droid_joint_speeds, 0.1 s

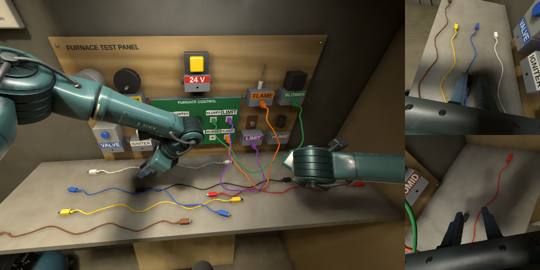R joints 95 58 -110 128 -138 96 -57, 455 -311 98, 53 -47 -71, -73 -68 -9, 34. L joints 109 10 -126 91 -85 102 -20, 459 180 104, 2 72 -70, 100 -4 -1, 20. Torso joints 384. Base. Head 0 35. Camera 117 0 479, 81 0 -58, 0 -100 0

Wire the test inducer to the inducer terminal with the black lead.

[-0.23, -0.11, -0.08, -0.15, -0.14, -0.03, 0.27, 0.69, -0.28, -0.09, -0.08, -0.25, 0.00, -0.07, 0.18, 0.82, 0.000, 0.000, 0.000, 0.00, 0.00, 0.00]
